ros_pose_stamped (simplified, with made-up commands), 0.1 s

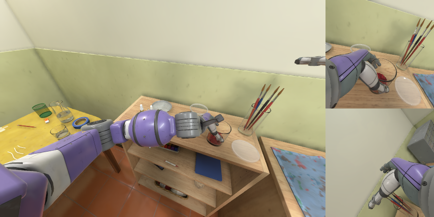R 532 -219 1305, 89 43 -14, 44 -90 2, 96, tips 15 -12 123, 21 106 124, 4 106 125, -13 107 122. L 522 -71 1010, 18 -70 -69, -97 -26 0, 68, tips 15 -3 125, 21 -86 125, 3 -86 125, -13 -82 121. Camera 150 32 1368, 74 29 -61, 37 -93 0
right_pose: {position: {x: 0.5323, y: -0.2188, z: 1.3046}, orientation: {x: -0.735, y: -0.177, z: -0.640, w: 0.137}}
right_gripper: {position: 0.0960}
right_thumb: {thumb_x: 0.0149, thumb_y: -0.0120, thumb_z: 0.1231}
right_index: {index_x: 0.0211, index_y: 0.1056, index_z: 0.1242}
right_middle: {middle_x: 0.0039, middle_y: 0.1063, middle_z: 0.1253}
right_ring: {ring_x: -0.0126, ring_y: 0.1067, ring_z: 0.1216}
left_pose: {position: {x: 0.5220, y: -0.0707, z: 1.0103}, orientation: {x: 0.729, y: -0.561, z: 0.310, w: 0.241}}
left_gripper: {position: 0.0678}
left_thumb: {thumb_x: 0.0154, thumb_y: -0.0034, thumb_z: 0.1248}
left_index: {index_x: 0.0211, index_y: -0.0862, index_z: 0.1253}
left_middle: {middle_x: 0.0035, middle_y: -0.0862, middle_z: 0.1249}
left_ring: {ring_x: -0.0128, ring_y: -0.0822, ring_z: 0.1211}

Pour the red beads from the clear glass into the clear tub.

right_pose: {position: {x: 0.5325, y: -0.2186, z: 1.3045}, orientation: {x: -0.735, y: -0.177, z: -0.640, w: 0.137}}
left_pose: {position: {x: 0.5224, y: -0.0704, z: 1.0104}, orientation: {x: 0.730, y: -0.560, z: 0.309, w: 0.241}}
left_gripper: {position: 0.0532}
left_thumb: {thumb_x: 0.0183, thumb_y: -0.0505, thumb_z: 0.1157}
left_index: {index_x: 0.0202, index_y: -0.0593, index_z: 0.1217}
left_middle: {middle_x: 0.0047, middle_y: -0.0696, middle_z: 0.1229}
left_ring: {ring_x: -0.0126, ring_y: -0.0761, ring_z: 0.1204}
